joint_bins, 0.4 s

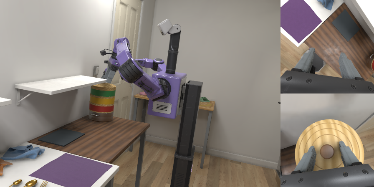R joints 124 56 55 85 -72 -73 -120, 658 -398 1134, 52 -13 -84, -20 -98 3, 62. L joints 148 68 74 130 -23 -124 -41, 367 234 1249, 30 5 -95, 55 -82 13, 64. Torso joints 814. Base. Camera -199 1618 1457, 25 -95 -18, -96 -27 11

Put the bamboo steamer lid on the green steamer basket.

135 132 128 135 130 121 132 181 128 128 128 128 128 128 128 175 128 128 128 128
